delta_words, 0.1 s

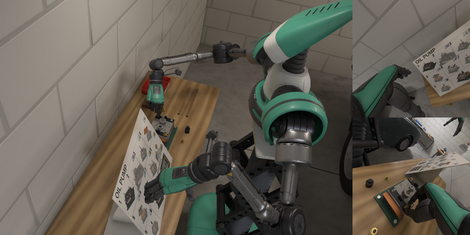R 26 1036 1173, 0 100 -4, 10 -4 -99, 1, tips 16 36 124, 16 58 125, 7 45 63, -10 43 56, -22 41 51. L 68 790 554, 0 100 0, 100 0 -9, 96, tips 15 12 123, 21 -106 124, 4 -106 125, -13 -107 122, -28 -104 102. Base. Camera 1132, 7 67 74, 99 -11 0

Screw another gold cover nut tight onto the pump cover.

R right 1 down 5 tipaway 1 cw 12 close 1t502515495i503485495m500500500r500499500l501499500 L right 0
